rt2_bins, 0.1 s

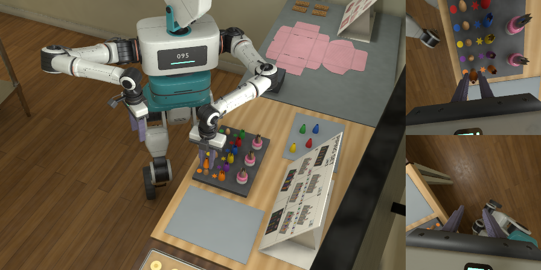R 381 -220 175, 0 0 -100, -94 -34 0, 57. L 507 23 78, 0 1 -100, 58 81 1, 26. Base. Camera 1446 -227 1223, -68 17 -71, 22 98 2

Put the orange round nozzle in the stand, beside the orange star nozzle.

0 128 128 128 128 128 128 141 128 128 126 128 128 128 255 128 128 128
